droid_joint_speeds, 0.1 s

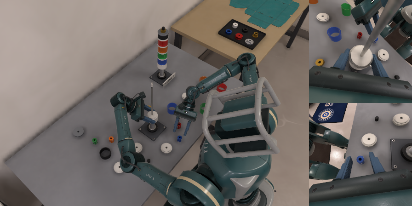R joints 95 58 -115 122 -53 43 -68, 324 -87 66, -21 70 -68, 96 29 0, 46. L joints 69 4 -54 54 -78 106 -87, 468 -40 118, -56 -50 -66, -66 75 0, 55. Torso joints 264. Base. Camera -38 552 1239, 39 -47 -79, -77 -64 0

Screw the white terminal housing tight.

[-0.10, 0.00, 0.04, -0.05, 0.06, 0.06, -0.12, 0.59, 0.00, 0.00, 0.00, 0.00, 0.00, 0.00, 0.00, 0.58, 0.001, 0.000, 0.000, 0.00]
